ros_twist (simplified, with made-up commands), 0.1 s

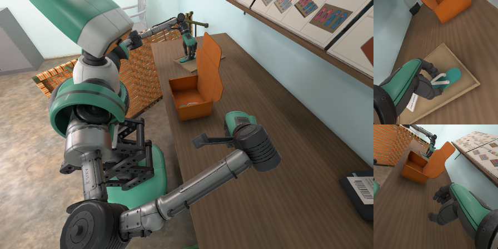R 489 -319 959, 7 25 -97, 27 93 26, 38, tips 15 20 124, 21 73 125, 3 74 125, -12 74 122, -28 76 109. L 529 474 829, -1 0 -100, -37 93 0, 31, tips 15 -23 125, 24 -67 125, 7 -71 126, -10 -40 63, -21 -39 56. Base. Camera 317 -602 1369, 10 65 -75, 98 -20 -4

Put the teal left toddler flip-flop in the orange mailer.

right_twist: {linear: {x: 0.000, y: 0.000, z: 0.000}, angular: {x: 0.00, y: 0.00, z: 0.00}}
right_gripper: {position: 0.038}
right_thumb: {thumb_x: 0.000, thumb_y: 0.000, thumb_z: 0.000}
right_index: {index_x: 0.000, index_y: 0.000, index_z: 0.000}
right_middle: {middle_x: 0.000, middle_y: 0.000, middle_z: 0.000}
right_ring: {ring_x: 0.000, ring_y: 0.000, ring_z: 0.000}
right_little: {little_x: 0.000, little_y: 0.000, little_z: 0.000}
left_twist: {linear: {x: 0.000, y: 0.000, z: 0.051}, angular: {x: 0.00, y: 0.00, z: 0.00}}
left_gripper: {position: 0.016}
left_thumb: {thumb_x: 0.000, thumb_y: 0.000, thumb_z: 0.000}
left_index: {index_x: 0.000, index_y: 0.000, index_z: 0.000}
left_middle: {middle_x: 0.000, middle_y: 0.000, middle_z: 0.000}
left_ring: {ring_x: 0.000, ring_y: 0.000, ring_z: 0.000}
left_little: {little_x: 0.000, little_y: 0.000, little_z: 0.000}
cmd_vel: {linear: {x: 0.000, y: 0.000}, angular: {z: 0.00}}
